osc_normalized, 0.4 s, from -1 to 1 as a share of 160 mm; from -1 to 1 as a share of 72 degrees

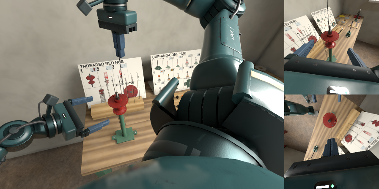R 364 -353 480, 0 3 -100, 100 -1 0, 1. L 373 -209 314, -17 -92 -34, -94 25 -21, 110. Base. Head -55 43. Camera 77 -68 658, 42 -60 -68, -82 -57 0

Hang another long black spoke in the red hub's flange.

[-0.005, 0.007, -0.581, 0.000, 0.000, 0.000, 0.99, 0.000, 0.000, 0.000, 0.000, 0.000, 0.000, -1.00, 0.000, 0.000, 0.000, 0.000, 0.000]
